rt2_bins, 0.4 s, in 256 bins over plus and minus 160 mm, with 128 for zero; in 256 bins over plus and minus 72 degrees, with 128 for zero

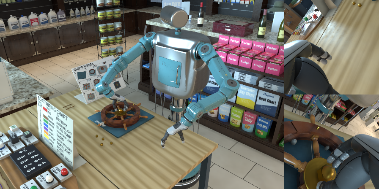R 452 -161 73, -1 1 -100, -78 63 1, 42, tips 15 18 124, 21 75 125, 4 75 125. L 539 381 120, 0 0 -100, -86 52 0, 96, tips 15 11 123, 21 -104 125, 4 -104 125. Base. Camera 1408 1043 991, -62 -63 -47, -71 71 -3

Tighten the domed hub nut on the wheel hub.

0 128 128 128 128 128 139 170 128 132 128 128 125 128 128 124 128 128 128 128 128 128 128 0 128 128 128 128 128 128 128 128 128 128 128 128
